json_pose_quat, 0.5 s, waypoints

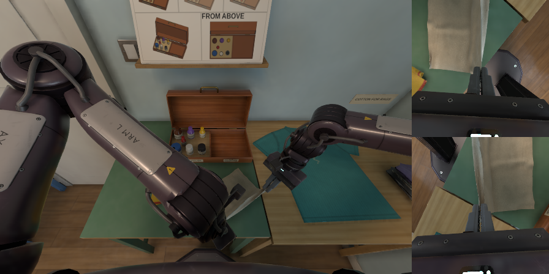R 358 -217 916, -19 28 -94, 84 55 0, 3. L 245 -45 923, 15 -23 -96, -84 -55 0, 2. Base. Head 0 48. Camera 133 -4 1431, 67 0 -75, 0 -100 0
{"right": {"position": [0.358, -0.217, 0.916], "rotation": [0.152, -0.468, -0.867, -0.082], "gripper": 0.003}, "left": {"position": [0.245, -0.045, 0.923], "rotation": [0.065, 0.871, -0.471, 0.122], "gripper": 0.002}, "base": [0.000, 0.000, 0.000], "head": [0.000, 0.838]}

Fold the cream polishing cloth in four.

{"right": {"position": [0.360, -0.217, 0.917], "rotation": [0.153, -0.468, -0.867, -0.082], "gripper": 0.005}, "left": {"position": [0.246, -0.043, 0.923], "rotation": [0.065, 0.871, -0.471, 0.121], "gripper": 0.000}}
